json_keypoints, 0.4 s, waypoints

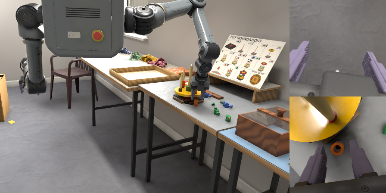R 136 -566 854, 36 -4 -93, -10 -100 0, 41. L 479 454 754, 21 11 -97, 1 -99 -11, 94. Base. Camera -1173 -177 1300, 94 -7 -32, -6 -100 4
{"right": {"points": [92.8, -561.8, 966.3, 138.6, -535.9, 854.2, 132.8, -596.4, 854.4]}, "left": {"points": [453.7, 440.3, 870.8, 479.8, 397.1, 747.9, 478.4, 510.4, 760.7]}, "base": [0.0, 0.0, 0.000]}

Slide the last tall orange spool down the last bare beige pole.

{"right": {"points": [92.7, -562.5, 945.8, 138.5, -536.7, 833.8, 132.6, -597.2, 833.9]}, "left": {"points": [453.5, 440.4, 870.8, 479.7, 397.2, 748.0, 478.3, 510.5, 760.7]}, "base": [-0.1, 0.1, 0.000]}
